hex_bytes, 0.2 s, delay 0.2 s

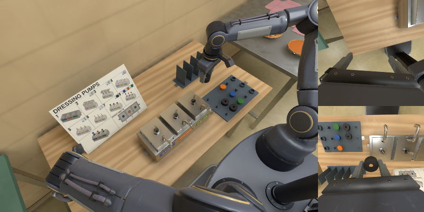R 187 617 561, 0 100 0, -71 0 -70, 43. L -207 602 90, 0 100 0, 94 0 34, 110. Base. Camera 906, -4 83 55, 100 5 0

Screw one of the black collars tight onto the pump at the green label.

7A58C895580B7FD626BA18007FB803800800800010800800800
